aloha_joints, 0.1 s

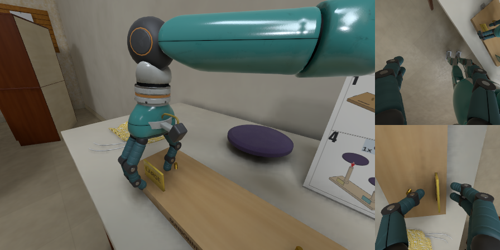R joints 84 19 -68 80 74 -87 -59, 448 71 53, -3 7 -100, -70 71 7, 51, tips 0 -35 145, 12 33 146, -12 33 147. L joints 9 132 18 111 -47 85 -59, 351 344 353, 0 0 -100, 1 -100 0, 126, tips 0 75 145, 12 -74 147, -12 -74 147. Torso joints 463. Base. Head 0 23. Camera 200 0 266, 92 0 -40, 0 -100 0
[0.156, 2.303, 0.316, 1.937, -0.827, 1.478, -1.038, 1.00, 0.000, 0.075, 0.145, 0.012, -0.074, 0.147, -0.012, -0.074, 0.147, 1.474, 0.334, -1.182, 1.397, 1.299, -1.521, -1.035, 0.40, 0.000, -0.035, 0.145, 0.012, 0.033, 0.146, -0.012, 0.033, 0.147, 0.463, 0.000, 0.000, 0.000, 0.002, 0.406]

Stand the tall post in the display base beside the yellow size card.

[0.156, 2.302, 0.316, 1.937, -0.827, 1.479, -1.038, 1.00, 0.000, 0.075, 0.145, 0.012, -0.074, 0.147, -0.012, -0.074, 0.147, 1.483, 0.338, -1.175, 1.405, 1.307, -1.532, -1.030, 0.41, 0.000, -0.035, 0.145, 0.012, 0.034, 0.146, -0.012, 0.033, 0.146, 0.463, 0.000, 0.000, 0.000, 0.003, 0.406]
